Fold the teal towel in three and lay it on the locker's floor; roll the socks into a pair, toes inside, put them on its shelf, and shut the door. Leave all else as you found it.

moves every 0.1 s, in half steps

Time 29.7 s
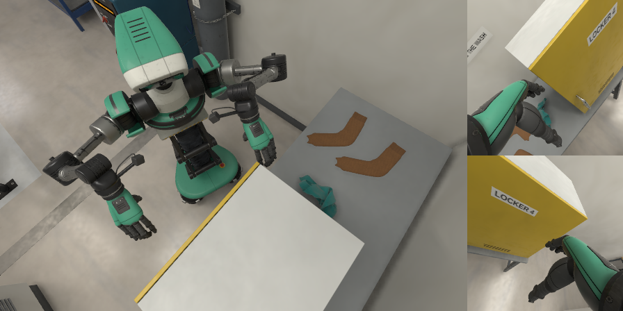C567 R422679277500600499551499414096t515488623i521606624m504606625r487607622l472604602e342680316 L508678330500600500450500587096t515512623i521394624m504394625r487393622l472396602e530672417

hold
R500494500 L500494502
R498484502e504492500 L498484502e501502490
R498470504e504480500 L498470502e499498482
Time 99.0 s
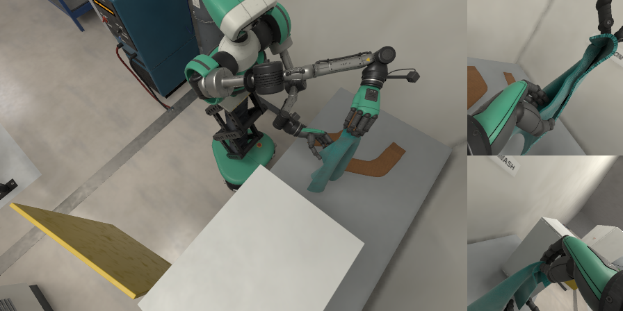C567 R591665341486591460472458414000t514545622i519558625m504556625r488552622l473554610e520644379 L580711341536528411407500462037t514479624i521428625m504427625r488427622l472425609e565730448

hold
hold
hold
hold
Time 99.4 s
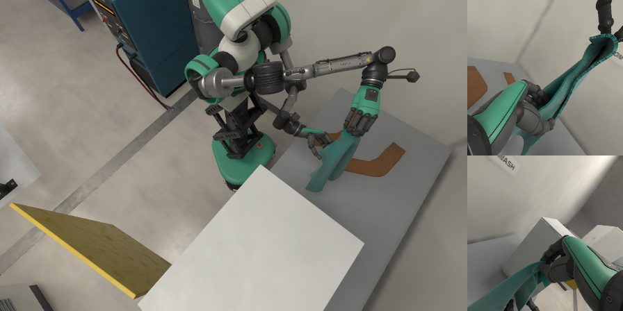C567 R591665341486591460472458414000t514545622i519558625m504556625r488552622l473554610e520644379 L580711341536528411407500462037t514479624i521428625m504427625r488427622l472425609e565730448

hold
hold
hold
hold
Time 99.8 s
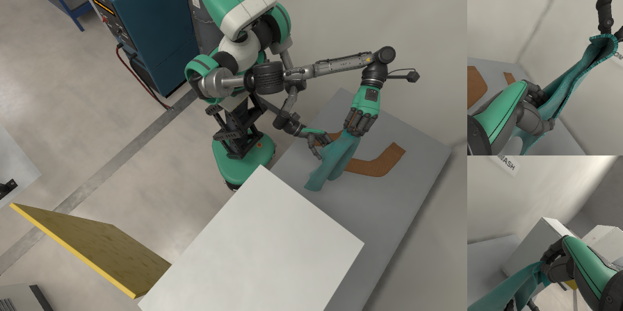C567 R591665341486591460472458414000t514545622i519558625m504556625r488552622l473554610e520644379 L580711341536528411407500462037t514479624i521428625m504427625r488427622l472425609e565730448

hold
hold
hold
hold
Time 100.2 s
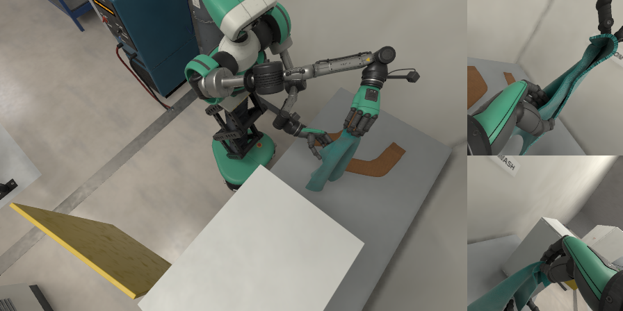C567 R591665341486591460472458414000t514545622i519558625m504556625r488552622l473554610e520644379 L580711341536528411407500462037t514479624i521428625m504427625r488427622l472425609e565730448

hold
hold
hold
hold
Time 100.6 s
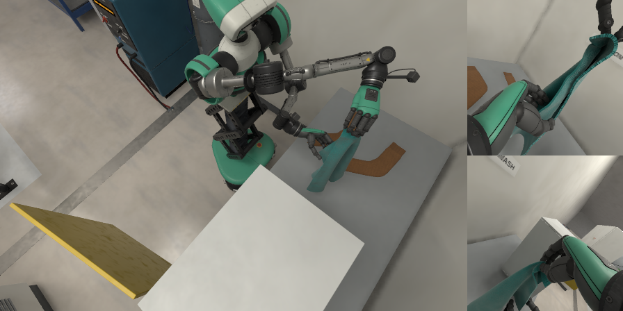C567 R591665341486591460472458414000t514545622i519558625m504556625r488552622l473554610e520644379 L580711341536528411407500462037t514479624i521428625m504427625r488427622l472425609e565730448

hold
hold
hold
hold
